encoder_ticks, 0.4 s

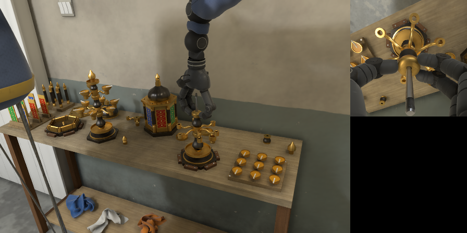R joints 87 41 -113 110 -67 -10 77, 661 -215 190, -1 1 -100, 17 98 1, 28, tips 0 -27 159, 15 23 159, -15 23 160. Torso joints 911. Camera -69 -799 643, 65 62 -44, 67 -74 -6
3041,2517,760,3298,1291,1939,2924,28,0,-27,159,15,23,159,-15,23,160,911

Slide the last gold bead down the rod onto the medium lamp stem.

3041,2518,760,3297,1292,1939,2922,60,0,-50,175,15,49,177,-15,50,177,911
